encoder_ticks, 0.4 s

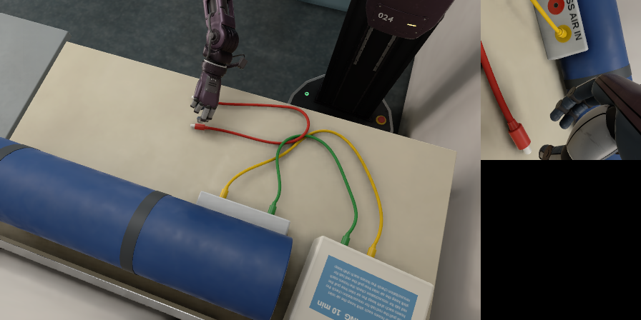R joints 103 90 -127 118 22 -31 35, 463 -387 71, 36 -36 -86, 88 45 18, 26, tips 13 20 104, 20 58 105, 5 59 105, -8 34 55, -18 33 50. Torso joints 653. Base. Camera 776 -90 898, -26 -17 -95, -40 91 -5
3222,3075,603,3390,2301,1696,2446,26,13,20,104,20,58,105,5,59,105,-8,34,55,-18,33,50,653,0,0,2048

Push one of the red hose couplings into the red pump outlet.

3186,3031,589,3345,2221,1736,2532,26,13,20,104,20,59,105,5,59,105,-8,34,55,-17,33,49,653,0,0,2048
